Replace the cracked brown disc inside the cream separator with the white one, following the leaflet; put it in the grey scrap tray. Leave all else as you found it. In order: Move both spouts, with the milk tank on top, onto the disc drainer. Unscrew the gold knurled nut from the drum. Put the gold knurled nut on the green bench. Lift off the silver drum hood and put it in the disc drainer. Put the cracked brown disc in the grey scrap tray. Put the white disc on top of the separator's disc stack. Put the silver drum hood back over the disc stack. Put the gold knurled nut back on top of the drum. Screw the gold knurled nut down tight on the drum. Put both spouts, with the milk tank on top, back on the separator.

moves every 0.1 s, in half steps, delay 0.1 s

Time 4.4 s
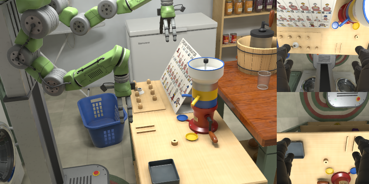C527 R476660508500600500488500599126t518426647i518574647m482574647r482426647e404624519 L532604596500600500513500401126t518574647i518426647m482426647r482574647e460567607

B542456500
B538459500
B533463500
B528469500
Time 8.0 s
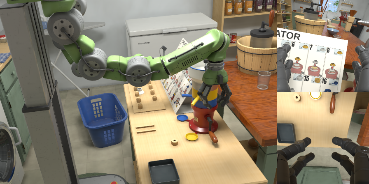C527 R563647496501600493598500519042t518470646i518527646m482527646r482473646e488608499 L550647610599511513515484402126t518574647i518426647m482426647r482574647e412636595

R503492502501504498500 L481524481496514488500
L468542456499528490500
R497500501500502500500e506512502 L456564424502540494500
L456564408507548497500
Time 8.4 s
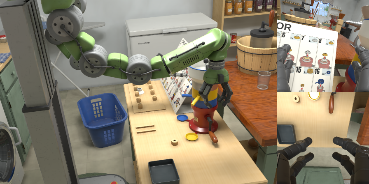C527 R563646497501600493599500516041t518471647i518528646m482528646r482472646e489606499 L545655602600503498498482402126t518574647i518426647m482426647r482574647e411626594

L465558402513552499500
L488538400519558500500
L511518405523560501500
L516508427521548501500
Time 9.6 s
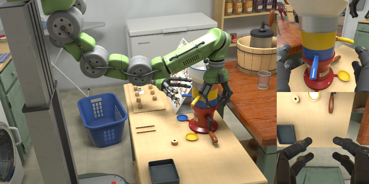C527 R564646497501600493599500516041t518471647i518528646m482528646r482472646e489607499 L541667570581511443442500418126t518574647i518426647m482426647r482574647e423624596

R496498500 L503498499
hold
hold
hold
L508498495
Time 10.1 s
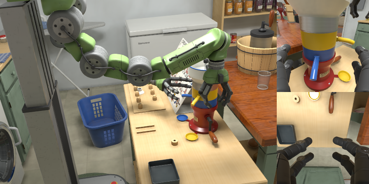C527 R563646497501600493599500516041t518471647i518528646m482528646r482472646e489607499 L542667570581511443442500418126t518574647i518426647m482426647r482574647e423624596

L523496491499502497500
L541498484499508497500
L556502479500514500500
L561506479502518501500
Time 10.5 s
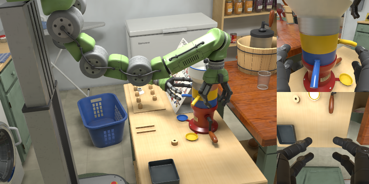C527 R563646497501600493599500516041t518471647i518528646m482528646r482472646e489607499 L549667567579509439439500421126t518574647i518426647m482426647r482574647e434625597

L555508480502520501500
L548506481502524501500
L541504481502524501500
L531502484502520501500
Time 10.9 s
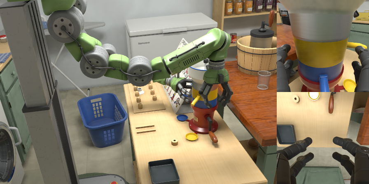C527 R563646497501600493599500516041t518471647i518528646m482528646r482472646e489607499 L560669563570509429428500430126t518574647i518426647m482426647r482574647e450623599

L520500487500516500500
L510498492500510500500
hold
hold
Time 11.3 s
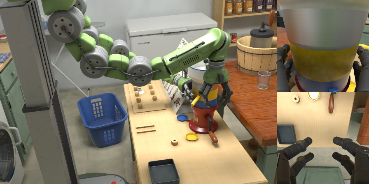C527 R563646497501600493599500516041t518471647i518528646m482528646r482472646e489607499 L565669560560509421420500439126t518574647i518426647m482426647r482574647e463620601

Lt500497500i500503500m500503500r500497500
Lt500492500i500508500m500508500r500492500
Lt500488500i500512500m500512500r500488500
Lt500492500i500505500m500505500r500495500
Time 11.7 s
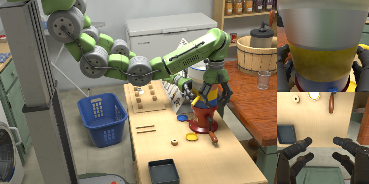C527 R563646497501600493599500516041t518471647i518528646m482528646r482472646e489607499 L565669560560510421420500440120t518568647i518432647m482432647r482568647e463620601

Lt500491503i500515504m500515504r500484504
Lt500475505i500540504m500540504r500459504
Lt500459502i500563496m500562496r500437496
Lt500458500i500563494m500562494r500436494
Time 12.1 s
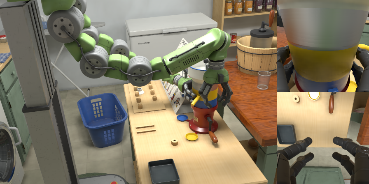C527 R563646497501600493599500516041t518471647i518528646m482528646r482472646e489607499 L565669560560510421420500439114t518565648i518436648m482436648r482566648e463620601

R498498499 L500496500t500458500i500562494
L500488500
L498476499
L498460499500500500500
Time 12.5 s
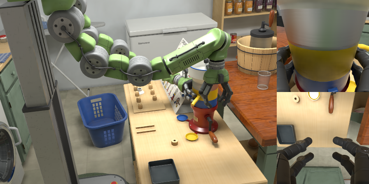C527 R564646497501600493599500516041t518471647i518528646m482528646r482472646e489607499 L565669560560510421420500439113t518565648i518436648m482436648r482565648e463620601

L497450501
L497432501
L497420501
L497416501
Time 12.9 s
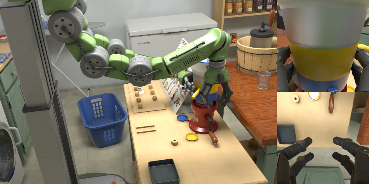C527 R564646497501600493599500516041t518471647i518528646m482528646r482472646e489607499 L565657560560511421421500439113t518565648i518436648m482436648r482565648e458618600

L497424501
L497442501
L497462501
L497480501
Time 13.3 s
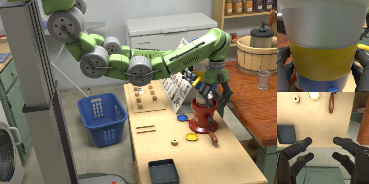C527 R563646497501600493599500516041t518471647i518528646m482528646r482472646e489607499 L565644560560511421421500439113t518565648i518436648m482436648r482565648e453615600

hold
L496496500
hold
L494494498
L481494500498498499500
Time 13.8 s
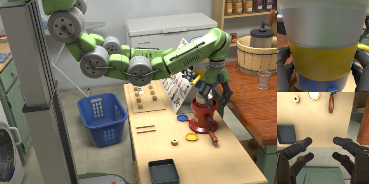C527 R564646497501600493599500516041t518471647i518528646m482528646r482472646e489607499 L565642560560510421420500439113t518565648i518436648m482436648r482565648e453615600

R496498502 L462496500498494499500
R496496514 L433498500500488500500
R498494529 L408496499501484498500
R502494553 L395494497499484497500
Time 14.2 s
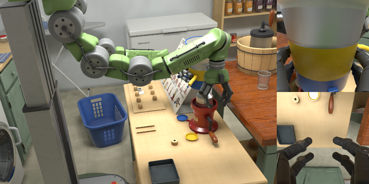C527 R564647498501600493599501516041t518471647i518528646m482528646r482472646e489607499 L557643560564511424424500435113t518565648i518436648m482436648r482565648e442617598

R507496575 L394494499497484498500e384494485
R511496587498500499500 L398504500498486499500e390488487
R510496592 L404518498498488499500e400490489
R511498595e510492525 L421546497498490499500e425504495
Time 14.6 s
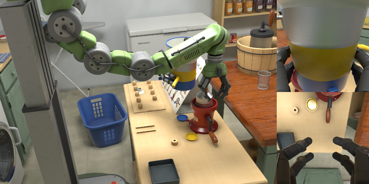C527 R566646515500600492599501516041t518471647i518528646m482528646r482472646e493604509 L532643560574511434434501425113t518565648i518436648m482436648r482565648e409615594

R509498594 L442572499498490499500
R505500593 L468590499498494499500
R500502593 L489596498498498499500
R494508588 L498600499
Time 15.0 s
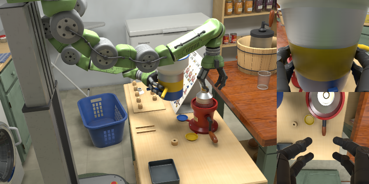C527 R568646534500600492599501516041t518471647i518528646m482528646r482472646e496601517 L522657560578511439438500421113t518565648i518436648m482436648r482565648e403619594

R490508579 L497600501
R490506557 L496600500
R491504537 L496596500
R495500516 L497588498e556524505
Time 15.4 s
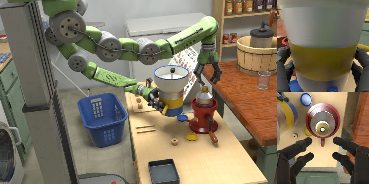C527 R567648551500600492599501516041t518471647i518528646m482528646r482472646e496597526 L523680560579510439439500421113t518565648i518436648m482436648r482565648e410629595

R496498502 L497578498
R498498496501500498500 L497558498
L498536499
L498522499
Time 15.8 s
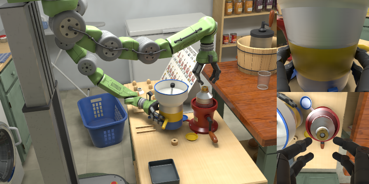C527 R567649553501600493599500516041t518471647i518528646m482528646r482472646e496597527 L522699560579510439439500421113t518565648i518436648m482436648r482565648e422635595

L497518498
hold
L498502499t500469502i500548499m500547499r500451499
Lt500490502i500516503m500516503r500483503
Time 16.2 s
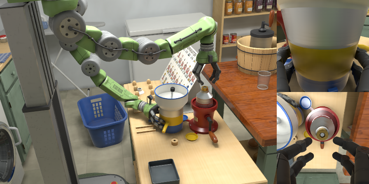C527 R567648553501600493599500516041t518471647i518528646m482528646r482472646e496597527 L522703560579510439439500421113t518565648i518436648m482436648r482565648e425636595

Lt500501500i500499500m500499500r500501500
Lt500501500i500499500m500499500r500501500
Lt500501500i500499500m500499500r500501500
Lt500501501i500499501m500499501r500501501
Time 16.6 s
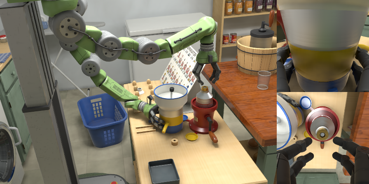C527 R567648553501600493599500516041t518471647i518528646m482528646r482472646e496597527 L522703560579510439439500421119t518568648i518433648m482433648r482568647e425636595

Lt500506500i500496501m500496501r500504501
Lt500507499i500495500m500495500r500504500
Lt500504499i500496499m500496499r500503499
Lm500497499r500502499
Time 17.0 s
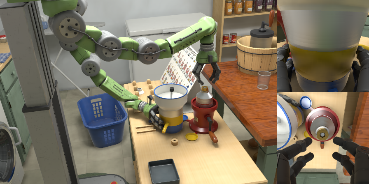C527 R567648553501600493599500516041t518471647i518528646m482528646r482472646e496597527 L522703560579510439439500421126t518574647i518428648m482429648r482572648e425636595

Li500498499m500498499
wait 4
R495496497 L497500498
hold
hold
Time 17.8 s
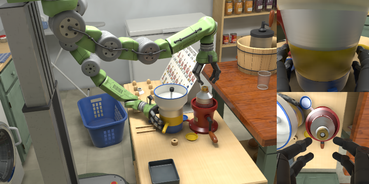C527 R567648553501600493599500516041t518471647i518528646m482528646r482472646e496598527 L522703560578510439439500421126t518574647i518426647m482426647r482573647e425636595

hold
R498510499
R499522497500502500500
R499534497502504501500
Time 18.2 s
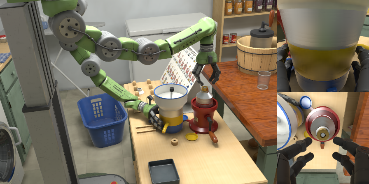C527 R567651553501600492599500515041t518471647i518528646m482528646r482472646e496598527 L522703560578510439439500421126t518574647i518426647m482426647r482573647e425636595

R499540497t500503500i500498500m500498500r500502500 L497496501
R498534496t500508500i500493500m500493500r500507500 L490492508
R497524498501502498500t500503500i500498500m500498500r500502500 L481488514500502500500
R496512500t500510497i500486496m500486496r500514496 L472484522500506500500
